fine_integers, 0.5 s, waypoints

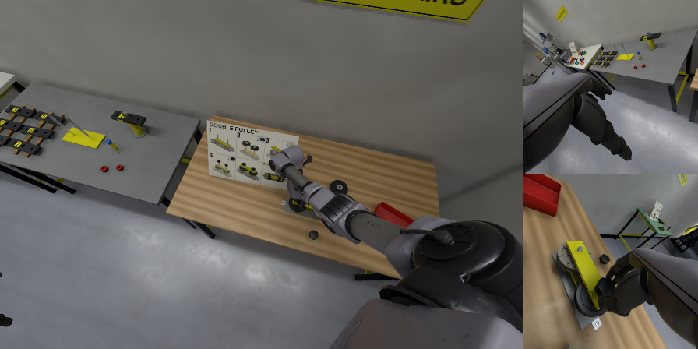R 334 -395 972, 0 0 -100, -91 41 0, 36, tips 20 26 124, 23 78 126, 5 76 125, -12 43 56, -28 40 51. L 592 425 1312, 0 0 -100, -100 0 0, 96, tips 15 12 123, 26 -105 124, 5 -106 125, -16 -106 122, -40 -102 103. Base. Camera 205 -43 1882, 32 -30 -90, -69 -73 0
33441,-39470,97216,17090,-26313,-41,3640,1968,2551,12363,2327,7783,12579,500,7598,12504,-1176,4269,5557,-2769,3991,5089,59166,42472,131193,22226,-22202,-8,9600,1501,1198,12309,2592,-10543,12444,500,-10620,12530,-1612,-10634,12168,-3972,-10203,10318,0,0,0

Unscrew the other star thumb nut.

33555,-39418,97156,5676,-30898,92,5100,1578,1434,12469,2359,8023,12481,500,7967,12523,-1144,4021,6535,-2745,3801,5847,59204,42486,131225,22224,-22201,-6,9600,1501,1198,12309,2592,-10543,12444,500,-10620,12530,-1612,-10634,12168,-3972,-10203,10318,4,-8,0
